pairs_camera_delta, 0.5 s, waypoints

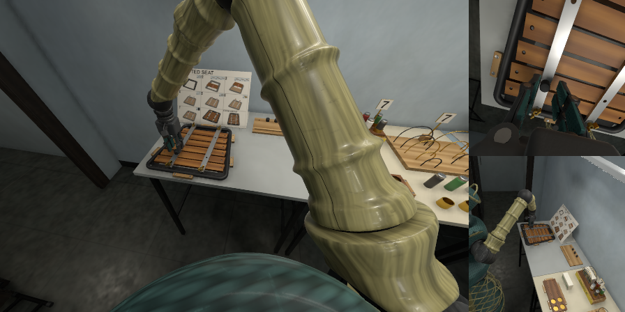R -273 -45 790, 0 70 71, 98 13 -13, 34. Base. Head -18 45. Camera 593, 0 -71 -71

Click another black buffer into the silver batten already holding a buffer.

position x=+178 y=-77 z=+48 rotation rx=-0.2 ry=+0.0 rz=+0.0 | base forward=+0 left=+0 turn_left=+0.0 | head pan=+0.1 tilt=+0.0
